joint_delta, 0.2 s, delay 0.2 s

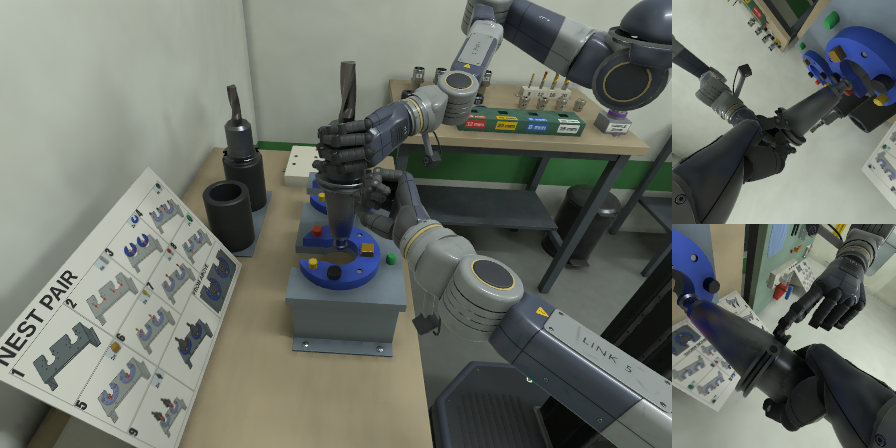R joints 39 100 -104 107 1 -35 17, 615 -53 360, 97 -12 -20, 11 99 -6, 32, tips 25 19 123, 23 77 126, 5 55 120, -14 52 115, -27 63 109. L joints 56 65 -90 99 -35 17 7, 581 48 343, 92 -38 4, 38 92 5, 0, tips 32 -78 94, 46 -105 120, 5 -41 64, -10 -38 59, -22 -37 55. Torso joints 615. Base. Camera 574 489 656, 2 -77 -64, -100 -6 3

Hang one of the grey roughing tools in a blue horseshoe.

R486419466489419474493485t493532491i499485499m500491495r502492495l501501500 L517394497469485537431500t500500500i465505502m500501501r500500500l500500500 B500500500
